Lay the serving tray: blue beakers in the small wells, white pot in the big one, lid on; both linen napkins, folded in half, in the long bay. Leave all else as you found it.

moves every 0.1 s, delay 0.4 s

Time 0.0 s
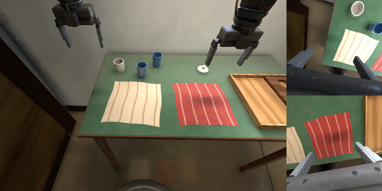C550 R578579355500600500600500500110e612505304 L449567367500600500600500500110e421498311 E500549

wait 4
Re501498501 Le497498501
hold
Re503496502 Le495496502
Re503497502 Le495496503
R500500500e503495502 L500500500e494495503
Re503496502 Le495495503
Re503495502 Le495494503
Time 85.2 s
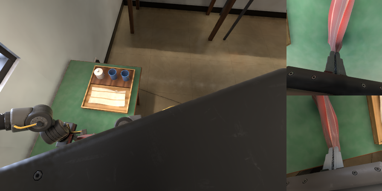C566 R460687265473595515515488598002e541638282 L411687271489599502488500401002e365585263 E480566

hold
hold
hold
hold
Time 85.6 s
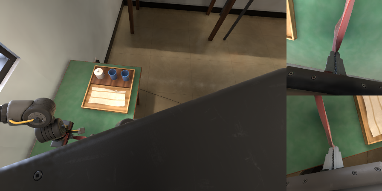C566 R460677266468592522517483597002e543640274 L410677271483599503488501401002e367580271 E480566

hold
hold
L500500500
hold
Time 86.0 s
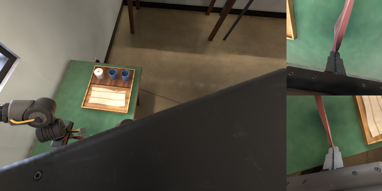C566 R461677265469592523518482597002e543640274 L410678271483598502488500401002e368580271 E480566

hold
hold
hold
hold
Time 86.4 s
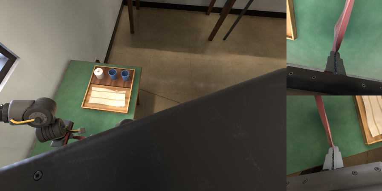C566 R461677265469592523518482597002e543640274 L410678271483598502488500401002e368580271 E480566

hold
R501500514 L501500514501501499500
R502501529 L502500529503501498500e499493503
R504501542e508500508 L503500542505501497500e500491505
R505501548e507500509 L505500548506501496500
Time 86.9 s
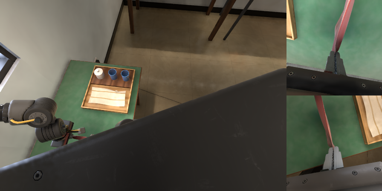C566 R461677265469592523518482597002e543640274 L410677271483598502488500401002e368580271 E480566

R505501551 L505500552506501496500
R504500551 L504499552506501496500
R505500551500501500500 L504499552507501496500
R505500551 L504499552507501496500
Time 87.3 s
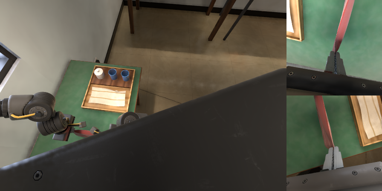C566 R461677275469592523518482597002e545640277 L411678281485599506487504401002e368578273 E480566

R505500551 L505500551507501496500e507498509
R505500552e502494522 L505500552507501496500e508498510
R505500551e502493525 L505500552507501496500e509500511
R504500551 L504500552507501496500e511501511
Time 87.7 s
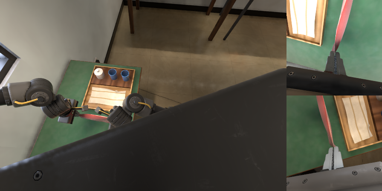C566 R463677296469592522518483597002e547640281 L413678303491599514486513402002e369576275 E480566

R504500551 L504500551507501496500
R505500551500501500500 L504500552507501496500
R505501550 L505501550506500496500
R505504548 L505504548506500496500
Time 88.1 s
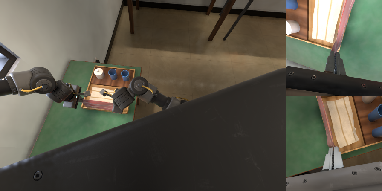C566 R465677317469592522518483597002e547637289 L415678324497597523486523404002e373576279 E480566

R504511540 L504511541
R504518530 L503519531502500499500
R503525514 L502526514
R501529500 L500531498501500500500
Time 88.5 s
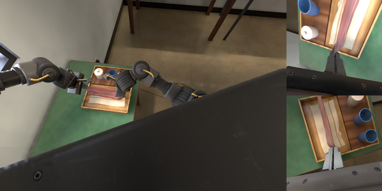C566 R467678338469592522519483597002e548632303 L417678345502595532486532406002e380578285 E480566

R498531485 L498531486e504518494
R497529478 L497529479
R497528474 L497527477
R498526474 L497527476
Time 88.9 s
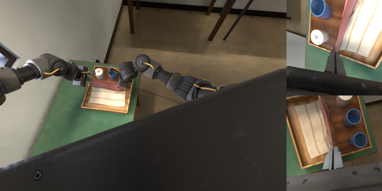C566 R468685351469592522519483597002e551627312 L418685358505594535487535407002e389583289 E480566

R497526474 L497527475
R497526475 L496525475
R496523475 L496522476
R497520475 L497520476
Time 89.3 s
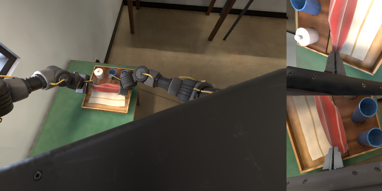C566 R467696345469592523519483597002e553630309 L417697351505593535487536407002e390590286 E480566

R498515478 L497516478
R498510482 L498510482
R499505489 L499505489
hold
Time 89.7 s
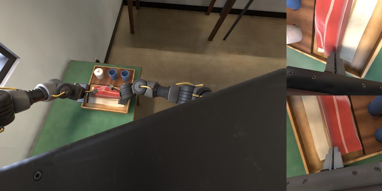C566 R466707335469592523519483597002e553632304 L416707341505593535487536407002e388597280 E480566

hold
hold
R500500498500500500512 L500499499500500500512
R500499496 L499499497
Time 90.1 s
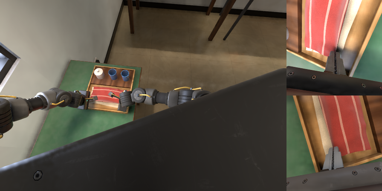C566 R465711327469592523519483597002e552634301 L415712334505593535487536408002e385600276 E480566

R499498493 L499499493
R498498491 L499499490
R498499489 L499498489
R499497489 L498496489e492495496
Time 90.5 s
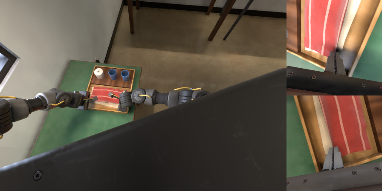C566 R465711327469592523519483597002e552634301 L415712334505593535487536408002e385600275 E480566

R499486493 L499487493e489488499
R500474497500500500514 L499475497500500500514
R501464499 L500463499
R502460498500500500534 L500458497500500500534
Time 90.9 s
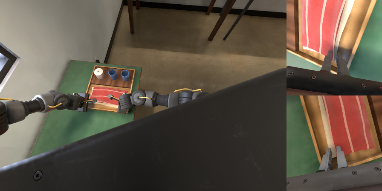C566 R464711324469592523519483597014e553634300 L414711330505593535487536408014e383599273 E480566

R505459496 L499458493
R509463493500500500525 L499462489500500500523
R509469493 L499469489e485478496
R508477495 L499477492e490483498
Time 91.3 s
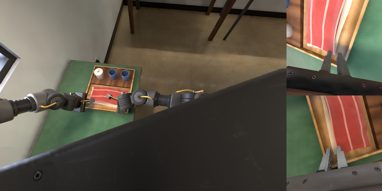C566 R464702321469592523519483597021e555635298 L414702328505593536487536408022e377593272 E480566

R504488498 L499488496
R502496500
L500500500
hold
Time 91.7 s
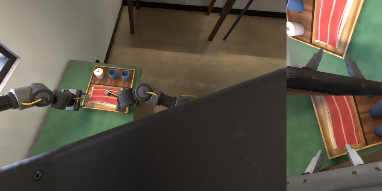C566 R467686319468592523519483597060e557638291 L413686325505593536487536408060e369583270 E480566

hold
hold
hold
hold
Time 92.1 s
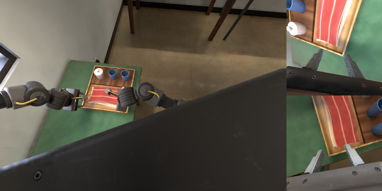C566 R468683319469592523519483597060e556639287 L413683324505593536487536408060e367581269 E480566

hold
hold
hold
hold
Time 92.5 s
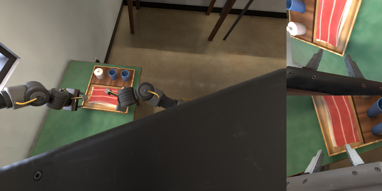C566 R468683319469592523519483597060e556639287 L413683324505593536487536408060e367581270 E480566

hold
hold
hold
hold
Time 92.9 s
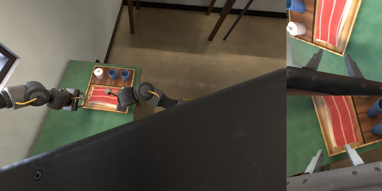C566 R468683319469592523519483597060e556639287 L413683323505593536487536408060e367581269 E480566

done
